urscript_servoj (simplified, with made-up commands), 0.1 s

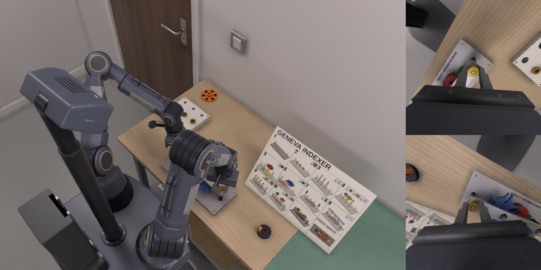R joints -43 33 -36 119 -2 37 163, 381 -137 106, 1 0 -100, -51 86 0, 26. L joints 29 44 57 119 -64 65 -170, 379 133 104, 0 0 -100, 84 54 0, 26. Torso joints 518. Base. Camera -132 -559 1292, 43 44 -79, 72 -69 0
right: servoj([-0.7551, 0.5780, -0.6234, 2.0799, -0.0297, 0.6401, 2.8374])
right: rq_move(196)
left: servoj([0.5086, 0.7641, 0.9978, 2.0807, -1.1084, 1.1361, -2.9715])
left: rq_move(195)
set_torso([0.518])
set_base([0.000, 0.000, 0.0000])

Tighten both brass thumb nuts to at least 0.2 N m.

right: servoj([-0.7532, 0.5793, -0.6229, 2.0790, -0.0293, 0.6400, 2.8362])
right: rq_move(161)
left: servoj([0.5104, 0.7639, 0.9974, 2.0826, -1.1088, 1.1345, -2.9720])
left: rq_move(160)
